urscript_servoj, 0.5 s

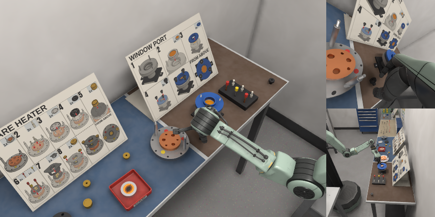R joints -32 22 91 -39 -102 52, 602 187 933, -11 -15 -98, 81 -58 0, 22, tips 20 27 149, 20 85 150, 8 53 90, -13 49 80. Torso joints 716. Camera 90 686 1899, 55 -34 -76, -53 -85 0
servoj([-0.5672, 0.3814, 1.5798, -0.6806, -1.7888, 0.9132])
rq_move(206)
set_thumb([0.020, 0.027, 0.149])
set_index([0.020, 0.085, 0.150])
set_middle([0.008, 0.053, 0.090])
set_ring([-0.013, 0.049, 0.080])
set_torso([0.716])

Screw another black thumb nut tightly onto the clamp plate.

servoj([-0.5677, 0.5366, 1.3008, -0.7265, -1.9202, 1.1458])
rq_move(205)
set_ring([-0.013, 0.048, 0.080])
